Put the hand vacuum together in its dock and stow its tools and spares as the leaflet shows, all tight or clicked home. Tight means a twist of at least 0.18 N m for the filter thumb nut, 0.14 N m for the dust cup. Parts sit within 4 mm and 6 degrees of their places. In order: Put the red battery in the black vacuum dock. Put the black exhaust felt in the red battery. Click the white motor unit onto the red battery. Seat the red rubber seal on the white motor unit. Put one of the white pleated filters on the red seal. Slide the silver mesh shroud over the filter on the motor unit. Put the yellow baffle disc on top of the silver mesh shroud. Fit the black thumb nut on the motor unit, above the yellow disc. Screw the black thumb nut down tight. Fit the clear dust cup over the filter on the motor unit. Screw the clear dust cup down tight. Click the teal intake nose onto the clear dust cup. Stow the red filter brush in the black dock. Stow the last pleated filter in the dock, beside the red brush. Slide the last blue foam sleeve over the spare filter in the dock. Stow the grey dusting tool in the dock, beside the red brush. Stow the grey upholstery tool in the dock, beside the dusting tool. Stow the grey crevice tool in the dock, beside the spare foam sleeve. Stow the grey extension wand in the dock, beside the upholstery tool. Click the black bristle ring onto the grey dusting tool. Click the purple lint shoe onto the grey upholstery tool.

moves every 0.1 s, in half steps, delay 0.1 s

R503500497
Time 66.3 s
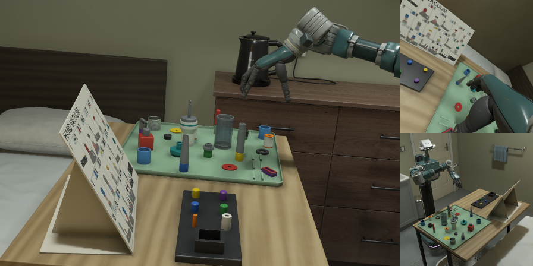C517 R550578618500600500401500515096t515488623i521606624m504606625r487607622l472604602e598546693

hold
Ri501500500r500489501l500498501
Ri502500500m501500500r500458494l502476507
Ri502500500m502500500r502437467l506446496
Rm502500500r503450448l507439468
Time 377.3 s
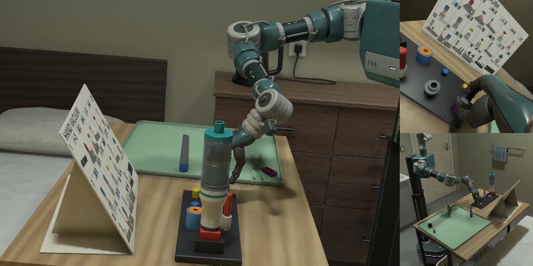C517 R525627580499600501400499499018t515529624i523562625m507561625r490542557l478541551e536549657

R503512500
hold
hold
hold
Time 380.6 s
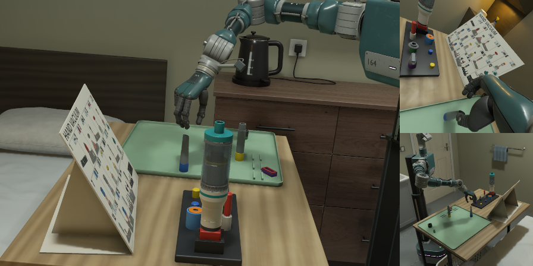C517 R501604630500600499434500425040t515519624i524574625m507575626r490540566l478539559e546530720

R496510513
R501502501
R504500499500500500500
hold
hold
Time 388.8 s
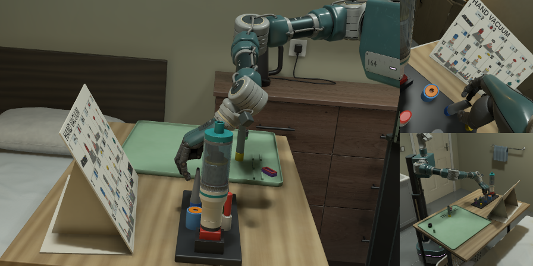C517 R507613560499600500401499490034t515522625i524571625m506571625r490541565l478540558e539540643

R516426538500492500500e478450551
R525432569500486500500e471448584
R531450589500482500500
R535470601501480499500
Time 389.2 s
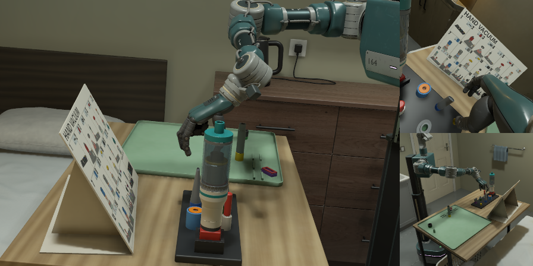C517 R510601569498600500401498483053t515513625i524581625m506581626r490540566l478539559e535533652

R537478606501480499500
R538484607501482499500
R539488606501482499500e504486616
R539492606501482499500e513486616
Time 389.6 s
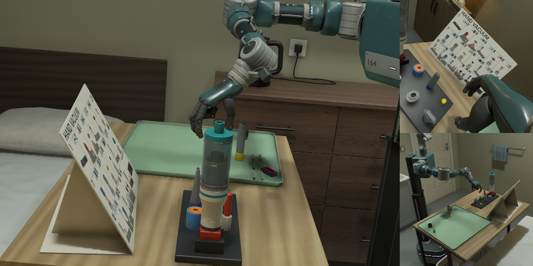C517 R516597590498600500404498471053t515513625i524581625m506581626r490540566l478539559e532528675

R537494606501480499500e521490624
R537496606501480499500e531500626
R538498607501482499500e541498624
R538502607501482499500
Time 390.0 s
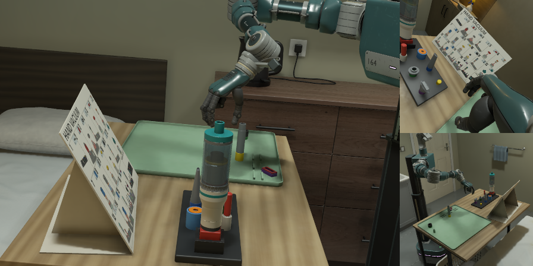C517 R524596614499600500410499457053t515513625i524581625m506581626r490540566l478539559e538527705

R537498606500482500500
R538504607500482500500
R538506607500482500500
R538510607501482499500
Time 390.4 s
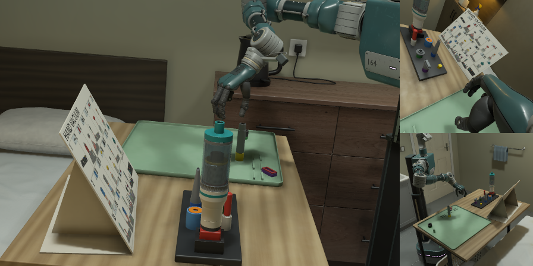C517 R531596635499600500416499446053t515513625i524581625m506581626r490540566l478539559e553529730

R537510606501482499500
R537516603501482499500
R535520599501482499500
R529526582501484499500e621516559
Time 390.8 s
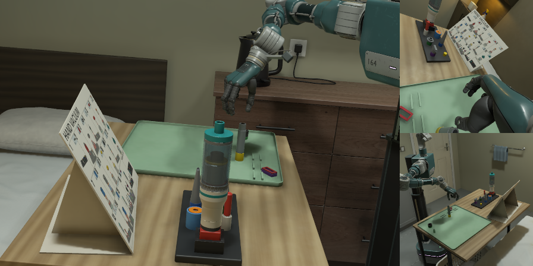C517 R538599656500600500423500436053t515513625i524581625m506581626r490540566l478539559e579532750

R519528558500488500500
R512526531500492500500
hold
R501504501
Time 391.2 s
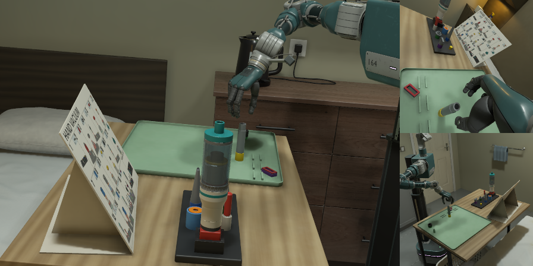C517 R541604665500600500427500431053t515513625i524581625m506581626r490540566l478539559e590534755

hold
hold
R504520496t500504500i500497500m500497500
R504540493t500507500i500495500m500495500
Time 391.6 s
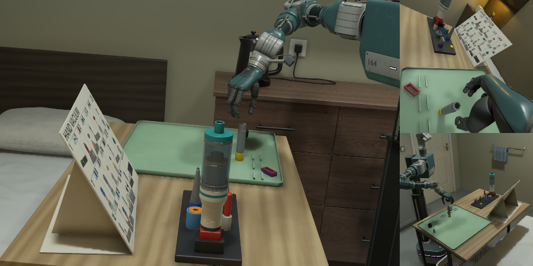C517 R540604665500600500427500431053t515513625i524581625m506581626r490540566l478539559e590533755

R504554493i500495500m500495500
R501550496t500505500i500495500m500495500
R501542499t500504500i500495500m500495500
R503534500t500504500i500495500m500495500
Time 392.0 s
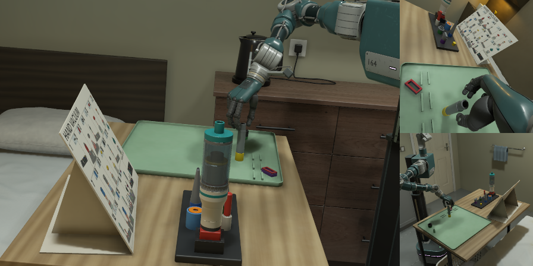C517 R541614664500600500427500431040t515520625i524574625m506574626r490540566l478539559e585533753

R504524499t500504500i500495500m500495500
R504516499t500504500i500495500m500495500
Rt500505500i500495500m500494500
Rt500505500i500495500m500494500
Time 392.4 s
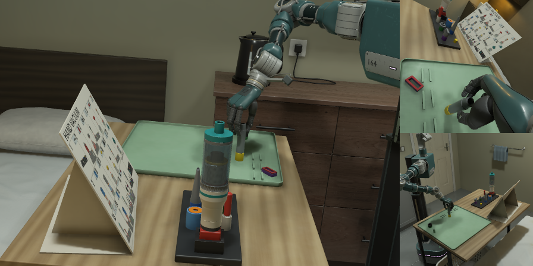C517 R541619664500600500427500431027t515525625i524567625m506567626r490540566l478539559e582533751

Rt500505500i500495500m500494500
Rt500505500i500495500m500494500
R501500499t500500499i500495500m500499499
Rt500503499i500499500m500498499
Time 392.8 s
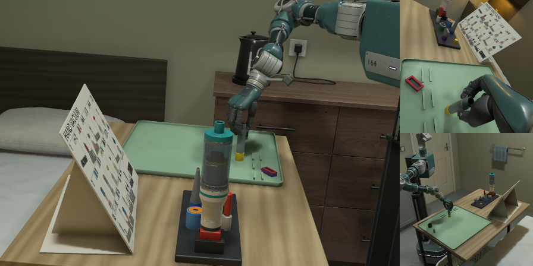C517 R541619664500600500427500431020t515528625i524563626m506562626r490540566l478539559e582533751

Rt500508498i499499499m500497498r500500499
Rt501513497i499497498m500495498r500500497l501500497
Rt501510498i499497499
Ri500496499r500500497
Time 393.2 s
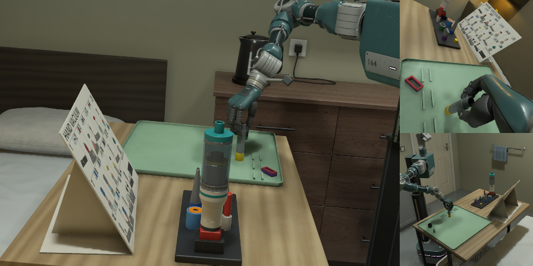C517 R541619664500600500427500431018t515529624i524563625m506562625r490540564l479539558e582533751

Rr500500497l501501498
Ri499495499l501501498
Rt500509498r500500497l500500498
R498490487t500510498r500500497l500500498
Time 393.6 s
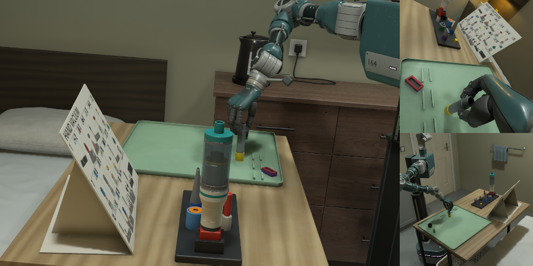C517 R541619664500600500427500431018t515529624i524563625m506562625r490540561l479540555e582533751

R490474468l500500498
R478462439r500501498l500501498
R466462414
R461468397
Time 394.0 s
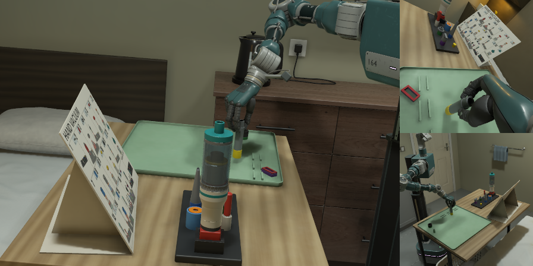C517 R537613654500600500427500431018t515529625i524563626m506562625r491541558l479541552e571533746

R459472390r499501499l500501499
R461474392
R461478392
R459480393r500501499
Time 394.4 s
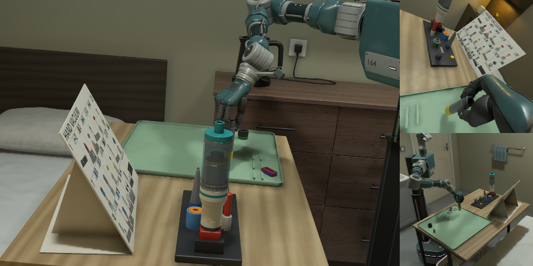C517 R528608632500600500427500431018t515529625i524563626m506562625r490541557l478542551e551530727

R459482393
R459484393
R461486392
R461490392
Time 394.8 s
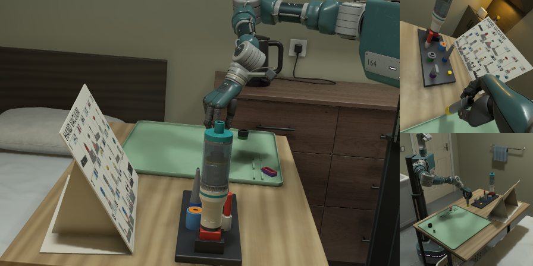C517 R520605614500600500427501431018t515529625i524563626m506562625r490542556l478542551e541529712

R461492392t501511497i499494498m500494498r500501499
R461496394t501512496e473500396
R462498399e480500403
R468504413e488504415
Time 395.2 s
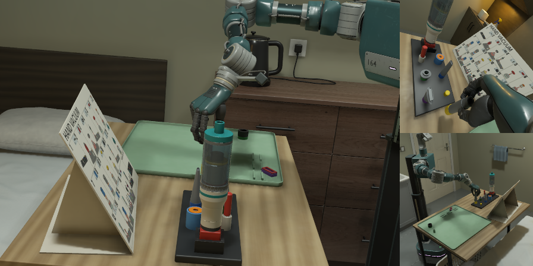C517 R511604590500600501427501431018t515530624i524563625m506562625r490543556l478542551e533529686

R477512435t501512497
R487514462
R496508484
hold
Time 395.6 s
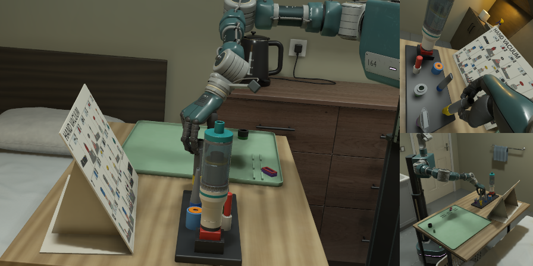C517 R507607580500600500427500431018t515530624i524563625m506562625r490543556l478542551e532531676

hold
hold
R506520500497500503500
R507538501496500504500
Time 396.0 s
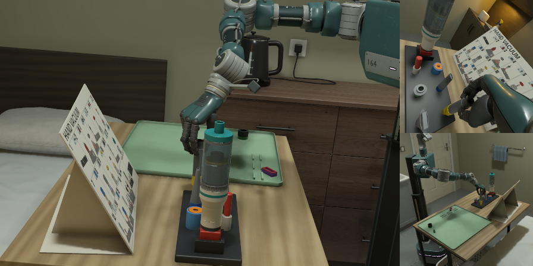C517 R507607580499600500427499431018t515530624i524563625m506562625r490543556l478542551e532532677

R506544503496500504500
R501530501
R503518500
R504512499
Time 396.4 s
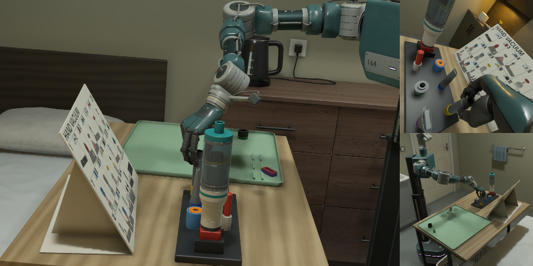C517 R507614581498600498427497431018t515530624i524563625m506562625r490543556l478542551e532536677

hold
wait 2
Rt501506499i500497499m500497499
Rt499500500i500499500m500499500
R503498500t500499500i500501500m500501500
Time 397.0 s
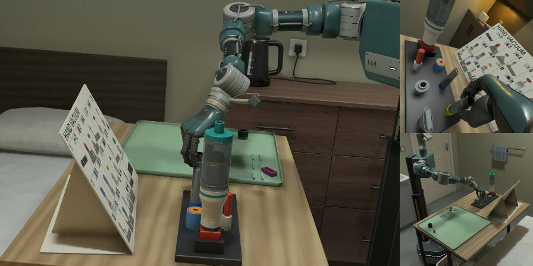C517 R508615581498600498427497431018t515529624i524563625m506562626r490543556l478542551e532537677

Rt500499500i500502500m500502500
Rt500498500i500503500m500503500
Rt500498500i500503500m500503500
Rt500494500i500507500m500508500r500499504l500500502
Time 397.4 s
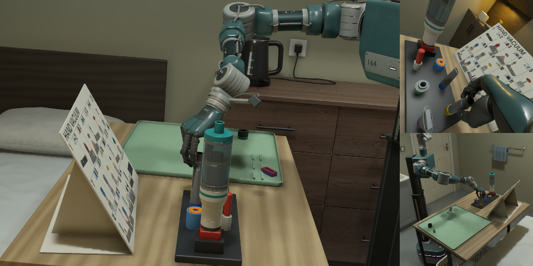C517 R508615581498600498427497431023t515527625i524565625m506565626r490543556l478542551e532537677

Rl500499503
Rr500498507l501497504
Rl501498505
R501484499t500497500i500503500m500503500r500500503l500500503
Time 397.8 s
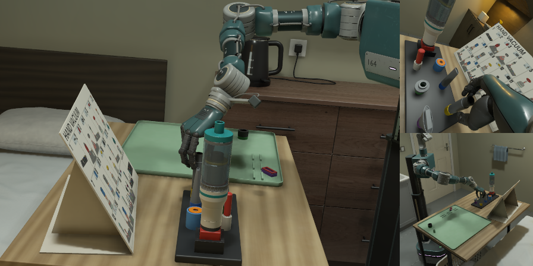C517 R508615581498600498427497431035t515522625i524572625m506572626r490541561l479539555e532537677

R501456499t500491500i500509500m500508500r500500502l500500503e499472504
R504424507500494500500t500488500i500512500m500511500r500500502e497450517
R510404521500486500500
R518410548501476499500r500500502l500500501
